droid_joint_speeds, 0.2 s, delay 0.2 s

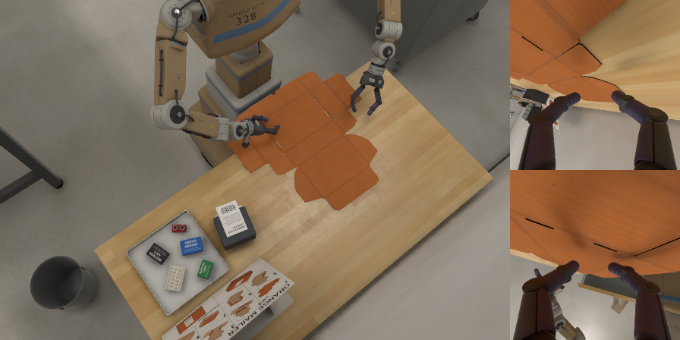R joints 65 42 -118 96 -9 12 -61, 319 -105 31, 2 76 -64, -96 -17 -23, 42, tips 0 -32 145, 0 27 145. L joints 64 46 -99 82 -16 6 -4, 501 199 69, 42 -61 -67, 63 73 -26, 46, tips 0 33 146, 0 -29 146. Torso joints 572. Base. Camera 877 -662 1613, -26 23 -94, 61 79 3

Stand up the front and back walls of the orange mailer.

[-0.02, -0.03, 0.00, -0.06, 0.00, 0.04, 0.00, 0.60, 0.000, 0.000, 0.000, 0.000, 0.000, 0.000, -0.55, -0.09, 0.47, -0.35, 0.39, 0.40, 0.76, 0.60, 0.000, 0.000, 0.000, 0.000, 0.000, 0.000, 0.000, 0.000, 0.000, 0.00]
